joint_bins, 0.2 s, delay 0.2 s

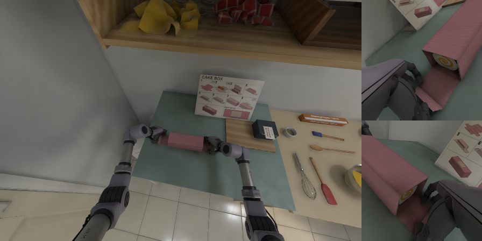R joints 9 13 82 -145 60 168, 524 -177 -1, -7 25 -97, 98 18 -2, 23, tips 15 20 106, 23 73 110, 5 44 74, -11 40 66, -27 38 60. L joints 27 6 60 -149 66 139, 587 144 1, -14 -5 -99, -82 56 9, 24, tips 15 -19 108, 23 -73 110, 5 -44 74, -11 -40 66, -27 -37 60. Torso joints 566. Base. Head 0 57. Camera 231 1 787, 54 0 -84, 0 -100 0

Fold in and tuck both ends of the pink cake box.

128 128 128 128 128 128 55 128 128 128 128 127 128 128 128 128 128 128 128 128 128 128 129 128 126 128 131 135 47 128 127 128 128 128 128 128 128 128 128 128 128 128 128 128 128 128 128 128 128 128
